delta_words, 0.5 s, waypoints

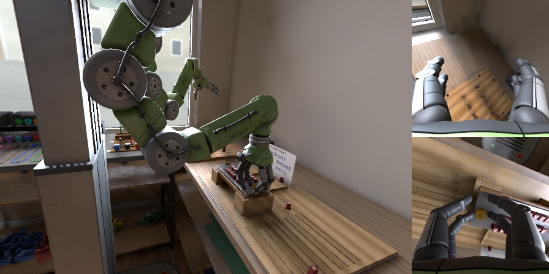R 172 323 562, 0 100 1, -65 -1 76, 28, tips 19 -22 147, 18 22 147, -18 22 146, -18 -22 146. L 7 74 1281, 36 62 70, 93 -26 -25, 126, tips 18 74 147, 18 -74 147, -18 -74 147, -18 74 147. Base. Camera 425, 1 27 96, 100 -5 0

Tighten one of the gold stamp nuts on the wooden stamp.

R right 17 near 5 ccw 63 open 1t500500500i500501500m500500500r500499500 L right 0 tipaway 0 B500500500
